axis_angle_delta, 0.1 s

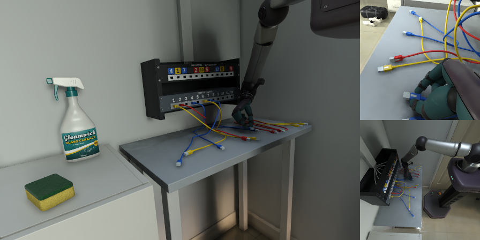R 484 -112 810, -51 10 -86, 23 97 -1, 2, tips 16 35 125, 16 59 126, 7 45 63, -10 41 56, -22 42 51. Base. Camera -43 588 1031, 82 -53 -20, -56 -83 -8

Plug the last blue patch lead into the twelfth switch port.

position: 0.1 0.0 2.3; rotation: 0.18 0.94 -0.29 1.7; gripper: 0.0; thumb: 0.0 1.1 -0.3; index: 0.1 -1.1 -0.4; middle: 0.0 0.0 0.0; ring: 0.0 0.2 -0.1; little: 0.1 0.0 0.1
base: 0.0 0.0 0.0
